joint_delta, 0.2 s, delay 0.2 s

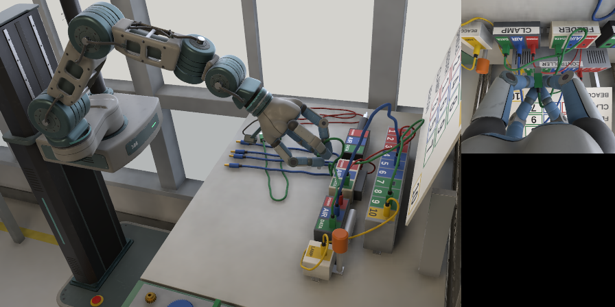R joints 75 -81 33 84 5 12 -41, 747 -112 1025, 77 1 -64, 45 70 55, 7, tips 0 -18 156, 19 0 157, 0 8 154, -8 0 155. Torso joints 579. Base. Camera 938 -900 1634, -37 72 -59, 92 38 -12

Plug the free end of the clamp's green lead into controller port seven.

R387626614328491540491493t500525485i461500471m500468474r533500473 B500500500
